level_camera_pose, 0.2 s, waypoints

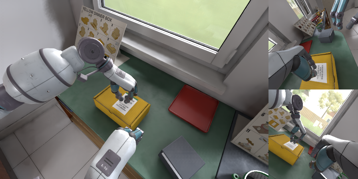R 3 406 124, 28 88 38, 51 -47 73, 16, tips 21 40 153, 30 76 155, 6 76 154. L -21 466 343, 0 100 1, -99 0 14, 3, tips 21 -46 153, 30 -70 155, 6 -69 154. Base. Camera 1347, 4 76 65, 100 -6 0
R501602281528588538551453573016t500500500i500500500m500500500 L495617336500600501401500514003t500500500i500500500m500500500 B500500500

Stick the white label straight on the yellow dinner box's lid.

R501602281528589537551453573016 L495617336500600500401500514003
